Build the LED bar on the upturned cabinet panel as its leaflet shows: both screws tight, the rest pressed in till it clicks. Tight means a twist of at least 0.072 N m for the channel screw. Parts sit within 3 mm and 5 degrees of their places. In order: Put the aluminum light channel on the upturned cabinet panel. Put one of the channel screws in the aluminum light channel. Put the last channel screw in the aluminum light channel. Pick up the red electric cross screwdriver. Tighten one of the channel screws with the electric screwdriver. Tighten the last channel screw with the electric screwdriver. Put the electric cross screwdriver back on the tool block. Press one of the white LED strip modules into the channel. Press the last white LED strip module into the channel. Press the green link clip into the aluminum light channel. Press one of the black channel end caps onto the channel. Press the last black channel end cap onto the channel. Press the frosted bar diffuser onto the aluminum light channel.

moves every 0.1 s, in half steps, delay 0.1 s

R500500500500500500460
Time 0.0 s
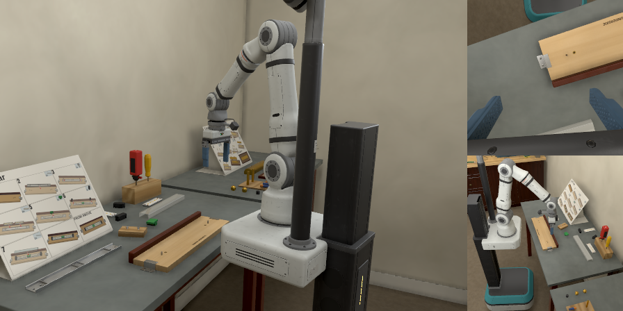C511 R486588645500600500440500420110e532475585

R490502489500500500460
R475506474500502500460
R455510451500510500460
R435516431500522500461
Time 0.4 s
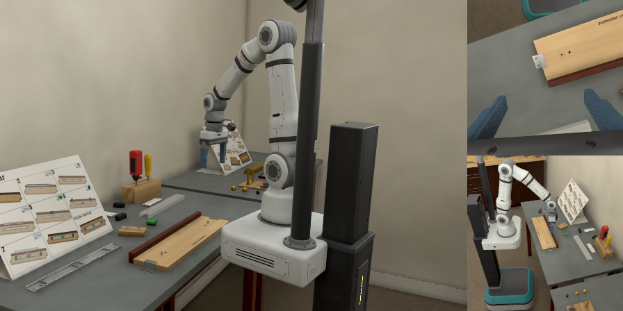C511 R482589641500600501439500421092e531475585

R422520418500532500500
R416522411500536500500
R415522409498538501500
R415522407498540501500
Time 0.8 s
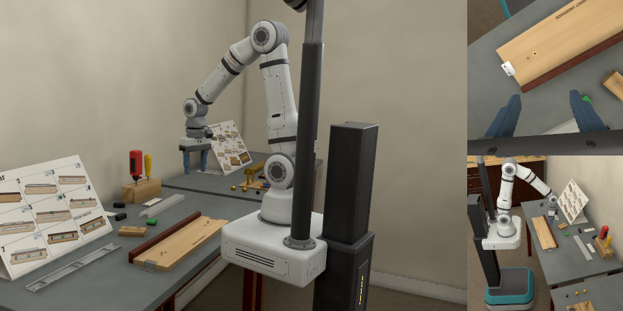C511 R465594624500600501423501437058e526476583

R415524407498540501500
R413526408501538502500
R414526410501538502500
R414526410498540501500
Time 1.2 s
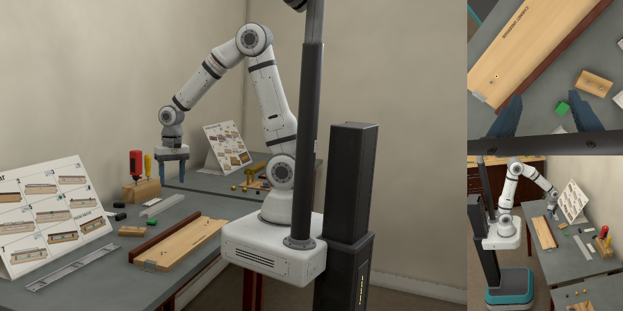C511 R447599604500600501408501461058e514478582

R414528410498540501500
R413530408498540501500
R413532408499540503500
R415532409499538503500
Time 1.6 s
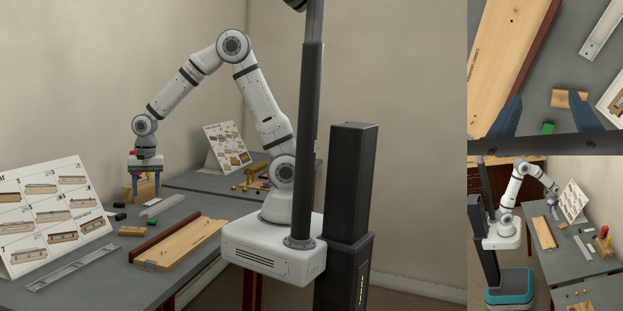C511 R428605585501600500401501489058e499484577

R416534411500538500500
R415538412500540500500
R415542412499540503500
R417546413499540503500
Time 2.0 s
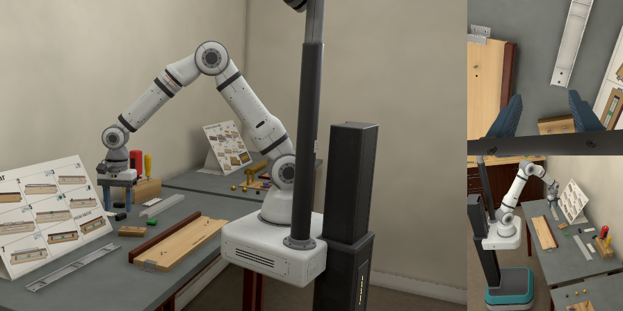C511 R410613566501600501402501518058e483493570

R421552416498536501500
R422560419498532501500
R433564432499522503500
R450564450501510502500
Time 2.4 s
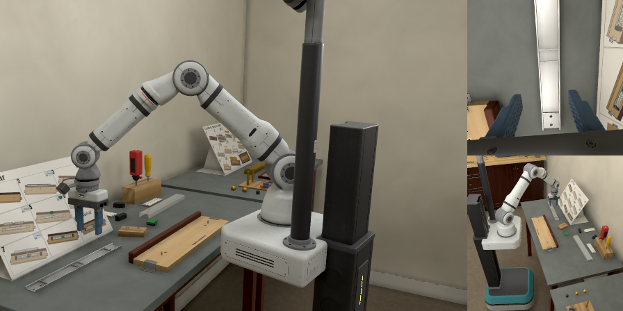C511 R394624549501600500409501542058e468507561

R471552472
R488536488
R496518497
R500506500498500501500
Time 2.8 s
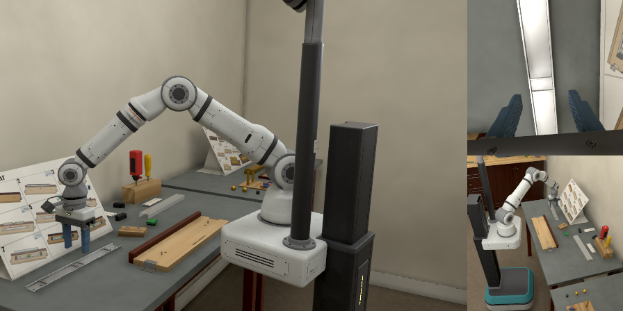C511 R388634543500600501410500544058e461518556

hold
hold
R500502500
R502514499
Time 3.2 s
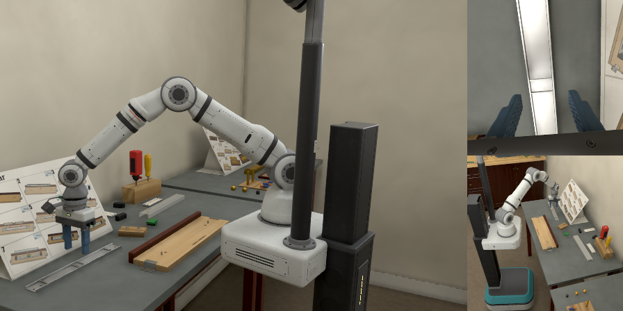C511 R388634544500600500410500544058e460519556

R505528497
R507540497
R505542496
R503538496
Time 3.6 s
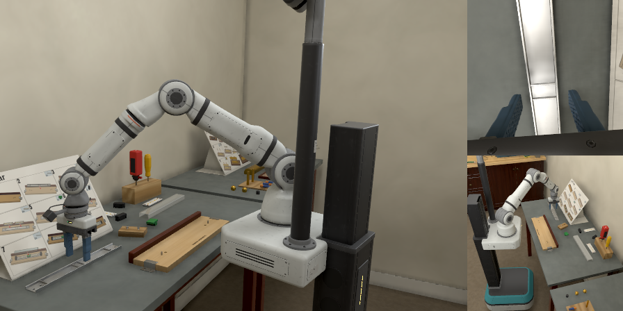C511 R389641543500600500410500544058e459521556

R502528499
R500514500
hold
hold
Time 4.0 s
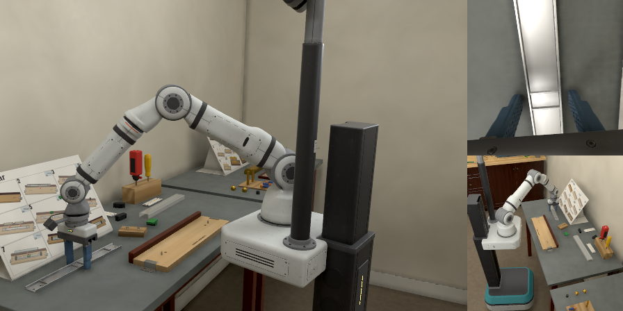C511 R389646543500600500410500544058e457525555

R500498500500498500460
R501498502500498500460
R500500500500500500460
R500500500
R500500500500500500460
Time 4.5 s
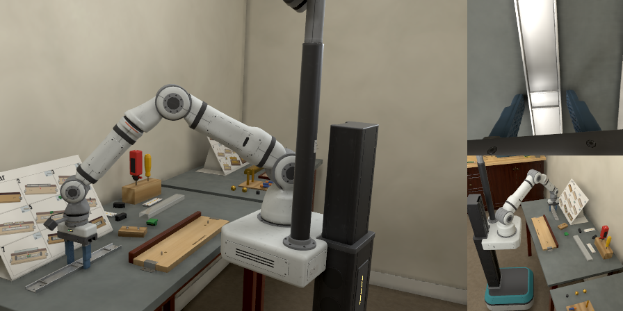C511 R389646543500600500410500543048e457525555

R500500500500500500460
hold
hold
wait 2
R503476501
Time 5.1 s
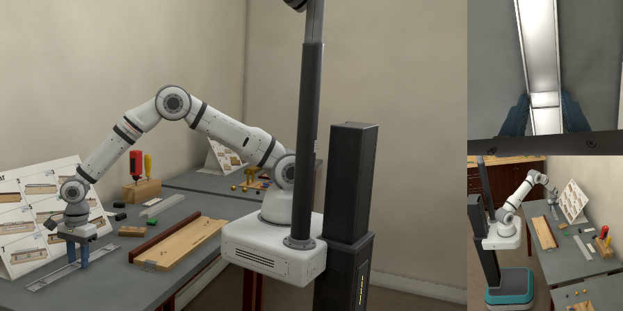C511 R389646543500600500410500543039e457525555

R509454505
R535438523
R564436543
R585446559500498500500
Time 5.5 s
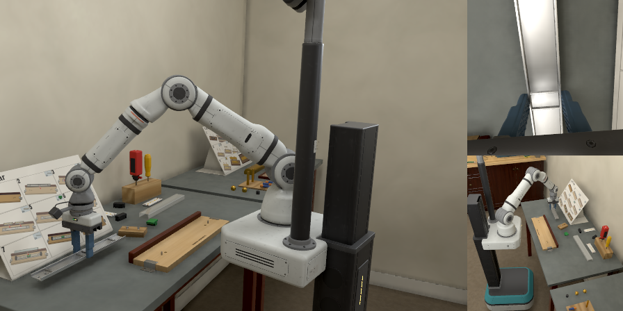C511 R394637546500600500410500543039e461518557

R598464567
R603478569
R604486571
R606492570
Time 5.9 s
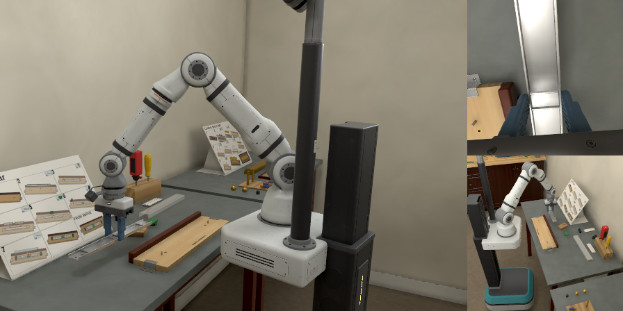C511 R415630560500600500409500542039e474501564

R606496570502498499500
R606498570
R604502571
R604508571499498498500
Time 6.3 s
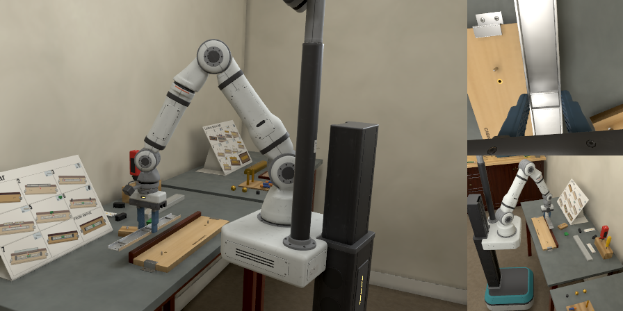C511 R438629575499600500409499542039e485492572

R603512569
R594518564
R581522555
R555524536
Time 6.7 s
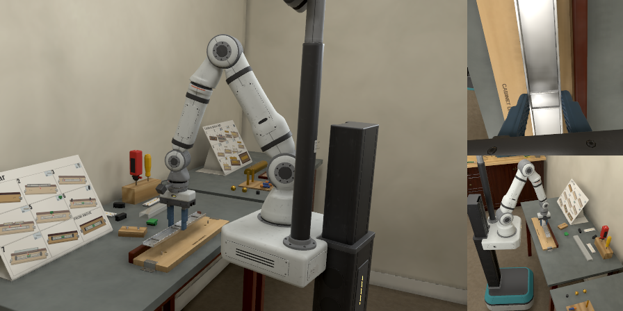C511 R459632589500600499409500541039e493488581

R529522520
R511514508
hold
R500500500
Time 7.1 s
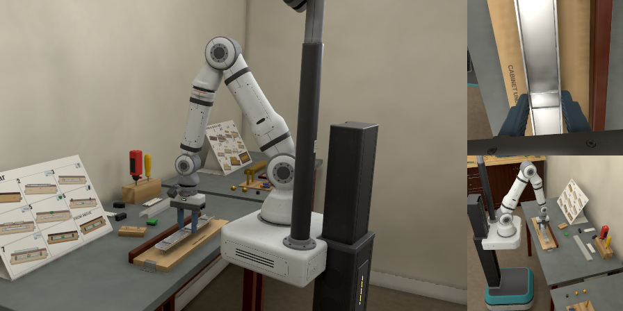C511 R464636593500600500409500541039e492489585

hold
R500502500
R497508504500498500500
R496516506
R496520506
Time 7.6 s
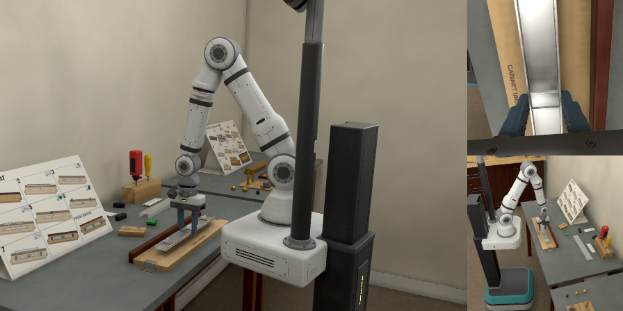C511 R464637593500600500408500540039e491490585

R499518503
R500516500
R500514500
R500508500
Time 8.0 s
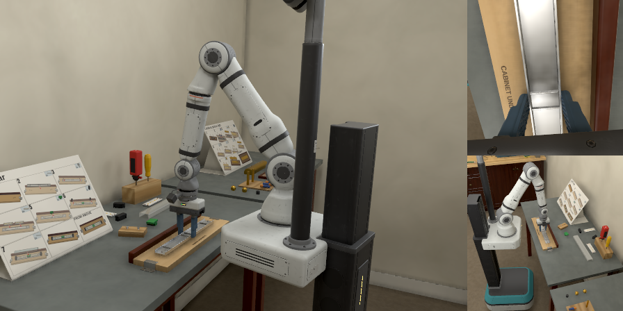C511 R464641594500600500408500540039e486492587

hold
hold
R500504500500500500515
hold
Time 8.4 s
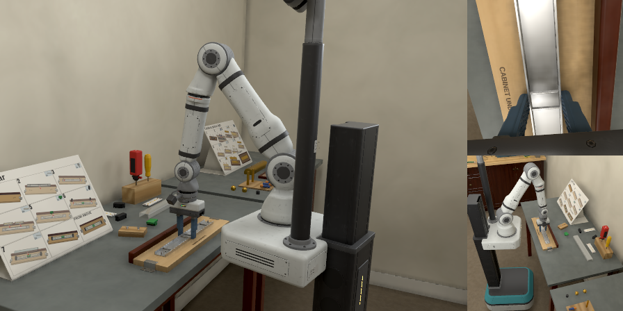C511 R464642594500600500408500540039e486493587

hold
hold
hold
hold
R500488500
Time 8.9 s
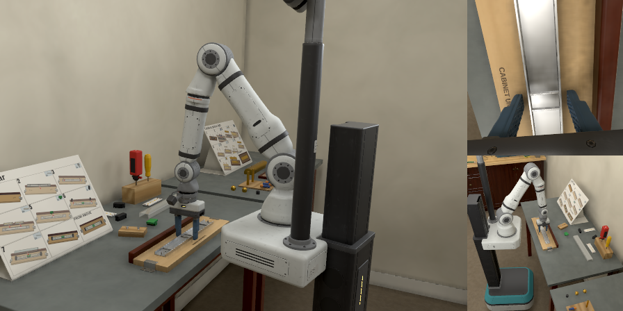C511 R464642594500600500408500540054e485493587

R500468500
R485450505500500500470
R456440514
R422446523
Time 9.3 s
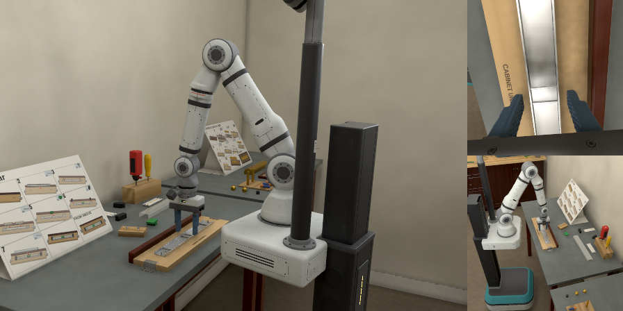C511 R463636594500600500408500540053e491489586

R399462530
R387482533
R384496535
R387506533
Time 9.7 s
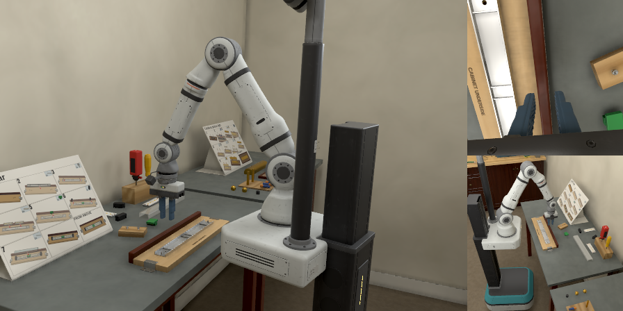C511 R443628600500600500408500540024e490490586

R399514530
R422520523
R454522515
R479518508
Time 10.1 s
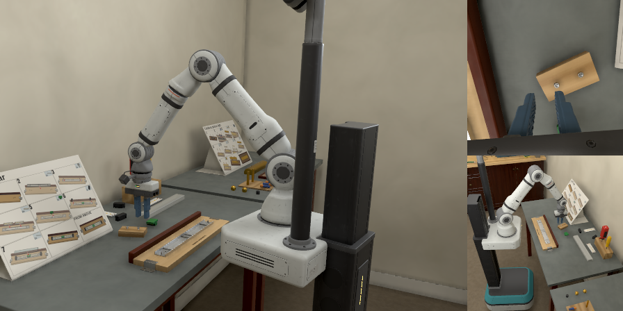C511 R422630606501600500408501540024e478500590

R492508502
hold
hold
hold
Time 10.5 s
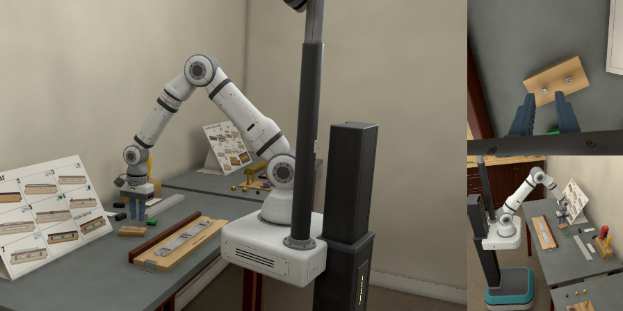C511 R419633607500600500408500540024e476502591

hold
R502520499
R501540497
R501542497
R499532498
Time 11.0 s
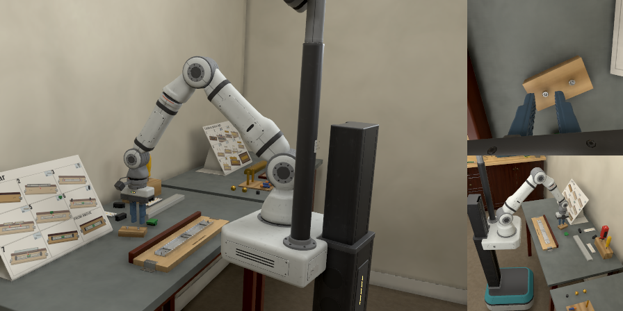C511 R419637607500600500408500540024e473504591

R502516499
hold
hold
R500500500501498502476
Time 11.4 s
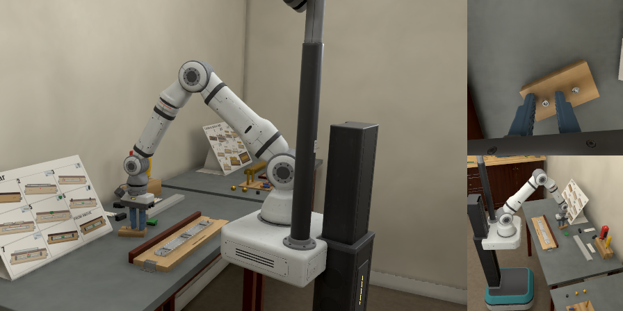C511 R419641607500600500408500540024e471507592

hold
R500500500500500500500
hold
hold
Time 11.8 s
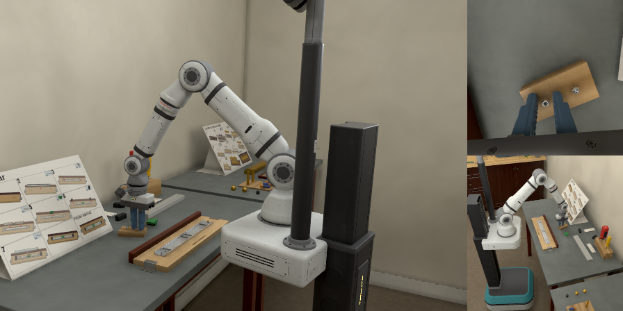C511 R419641607500600500408500539014e471507592

hold
hold
hold
R502476499
R507452492
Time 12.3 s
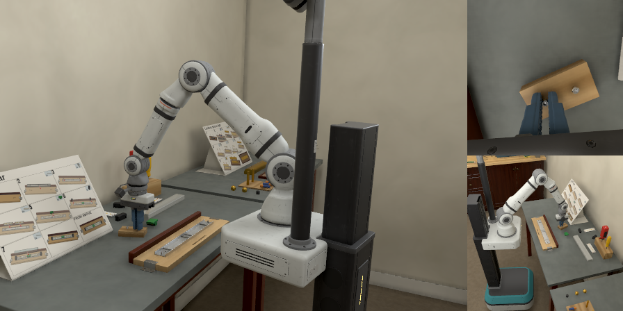C511 R419641607500600500408500540007e471507592

R529442462
R551448430
R569464406
R575482396
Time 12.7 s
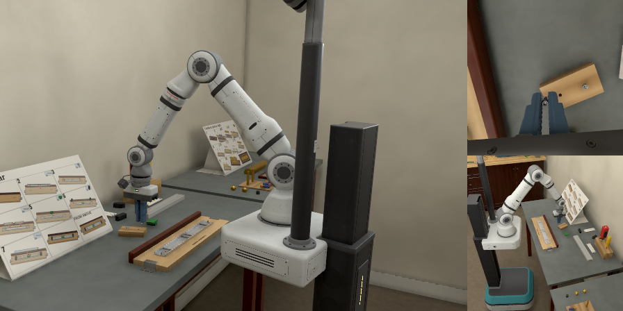C511 R425631599499600500408499540007e479498586

R579498395
R577508395
R572516404
R562524416
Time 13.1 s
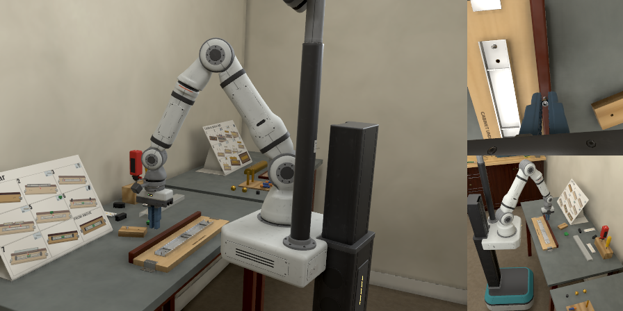C511 R441629577499600501408499540007e488490574

R544528442
R523526469
R510516489
R503506496
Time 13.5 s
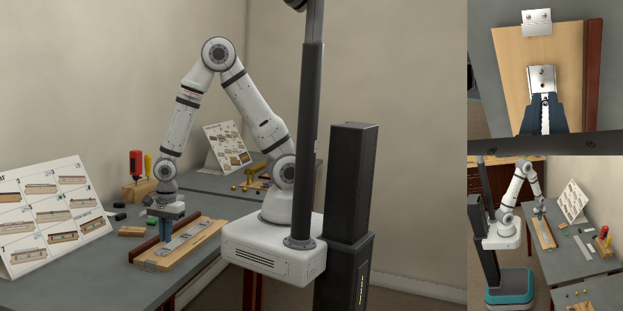C511 R450635564500600500408500540007e487490567

hold
hold
R495510494
R492518488
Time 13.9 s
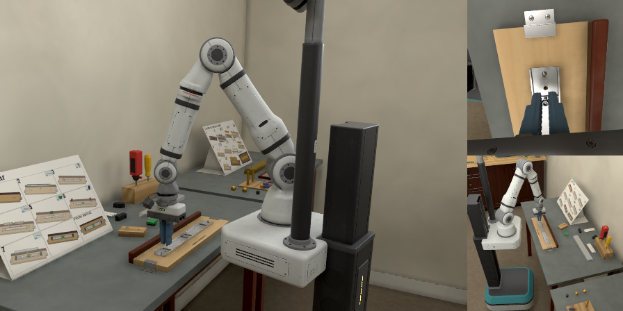C511 R451635563500600500408500539007e487491566

R496520491
R498516496
R500512500
R500510500
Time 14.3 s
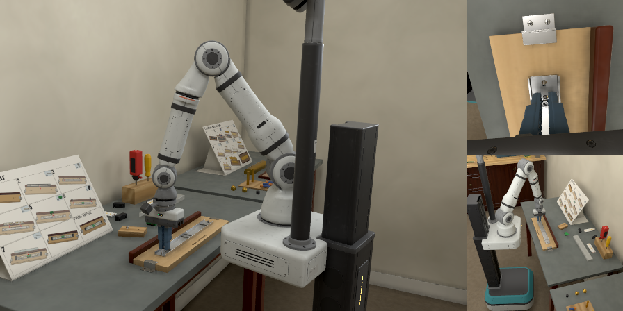C511 R450639562500600500408500540007e483494565

R500506500
hold
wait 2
R498504501
hold
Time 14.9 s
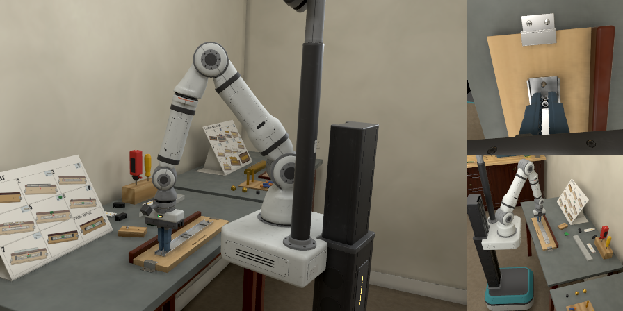C511 R450640562500600500408500540007e482494565

R500504500
hold
R502502499
hold
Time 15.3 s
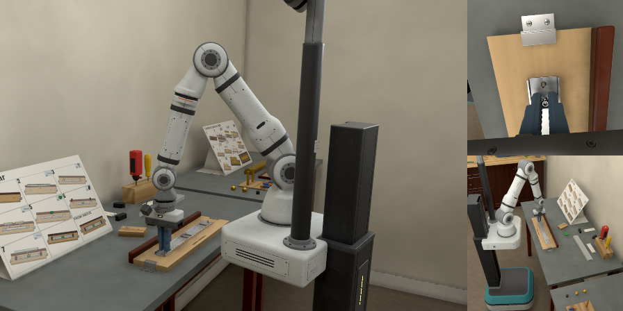C511 R450640562500600500408500540007e482494565

R503504501
R501504502
hold
hold
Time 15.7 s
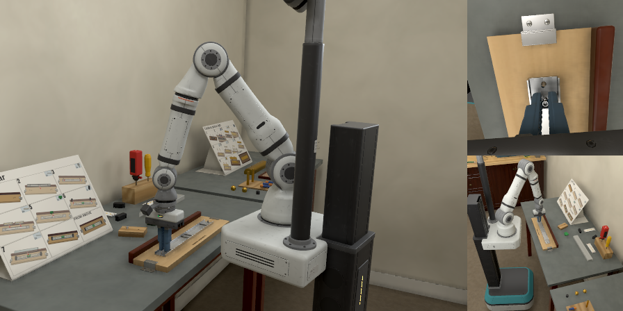C511 R450640562499600500408500540007e482494565

R500504500
hold
hold
hold
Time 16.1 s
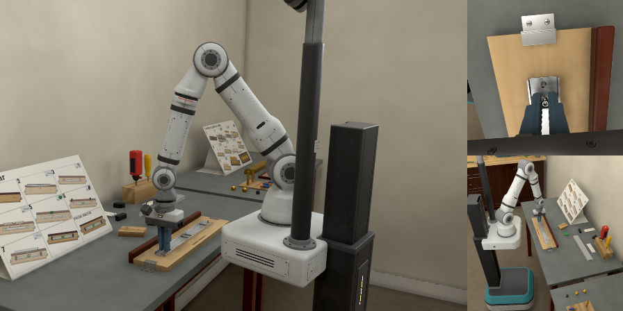C511 R450640562500600500408500540007e482494565

hold
R498504501
hold
R497502499
R499502498
hold
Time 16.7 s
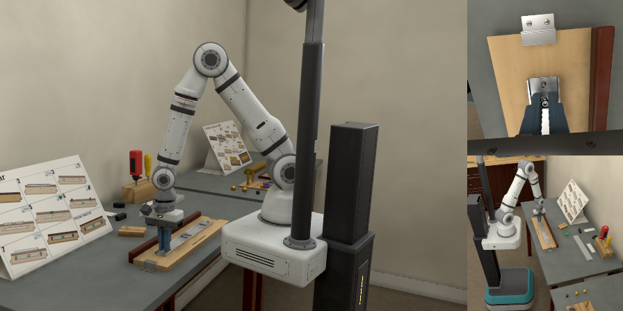C511 R450640562500600500408500540007e482494565

hold
R504502498
hold
R504502500
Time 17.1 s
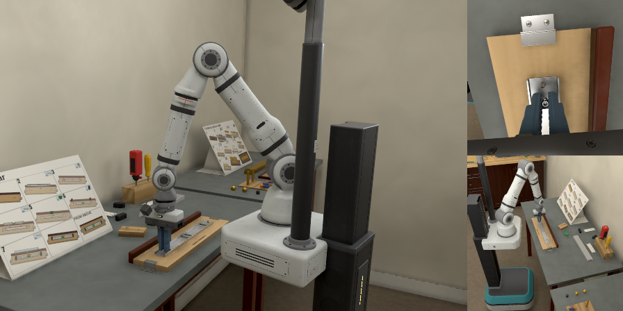C511 R450640561500600500408500540007e482494565

hold
hold
R502502504
hold
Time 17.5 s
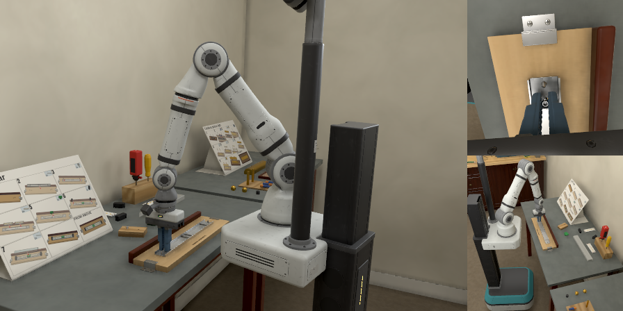C511 R450640561499600500408500540007e482494565

R499502503
hold
R497500499
R499500498
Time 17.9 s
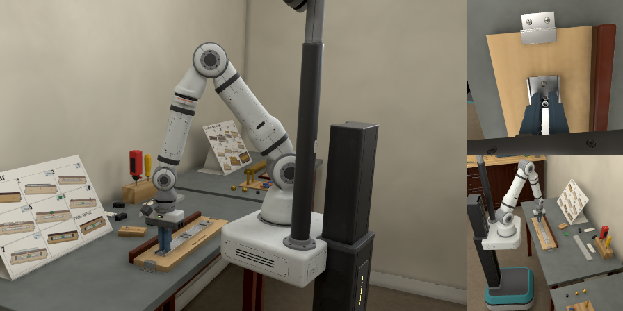C511 R450640562500600500408500540007e482494565

hold
R499502498
hold
hold
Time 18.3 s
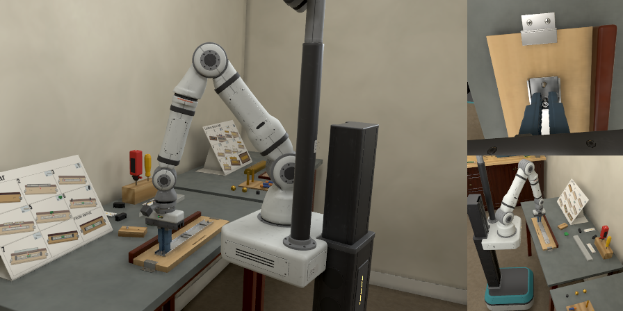C511 R450641562500600500408500540008e482495565

hold
R500502500
R500502500500502500510
R500502500500502500505
hold
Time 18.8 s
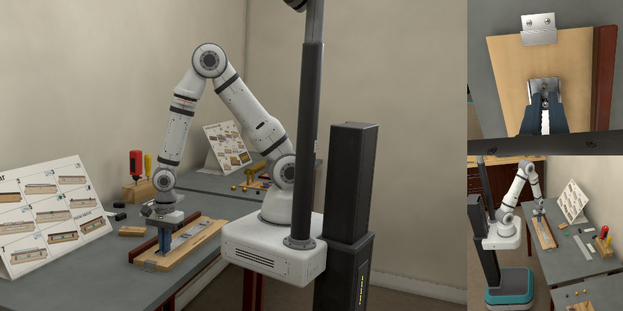C511 R450641562500600500408500540010e481495565

hold
R500496500
R499478503
R494458507500500500511
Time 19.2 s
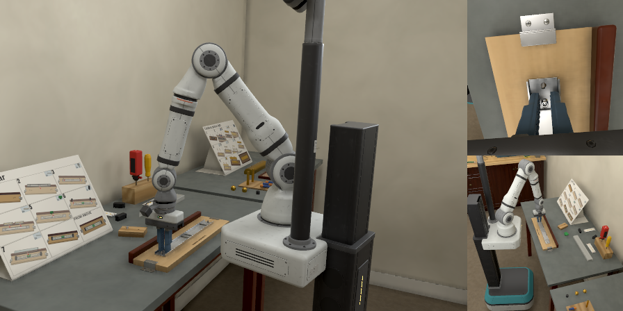C511 R450640562500600500408500540013e482495565

R474446530
R451444556
R432456576
R424472587
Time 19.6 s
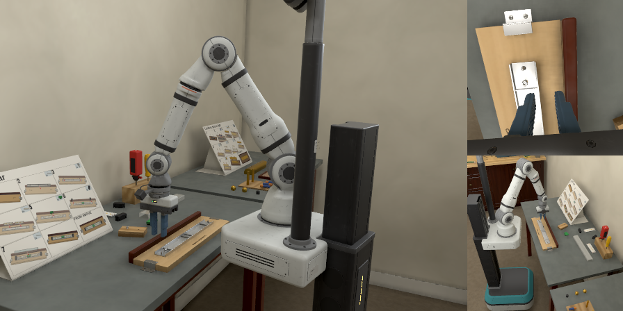C511 R443629570500600500408500540024e488490569

R419488591
R420496593
R420502593
R421508590
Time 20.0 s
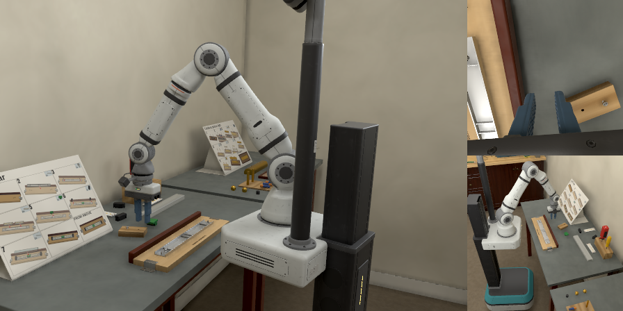C511 R426627590500600500409500540024e483494579

R426516583
R436522572
R459524548
R477522526
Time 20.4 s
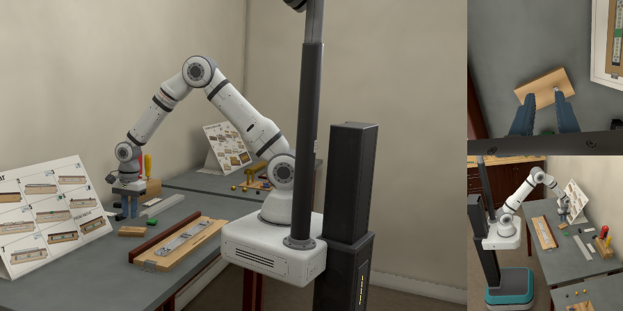C511 R411630606500600500409500540024e474503589

R491514509
hold
R500500500
hold
R500502500
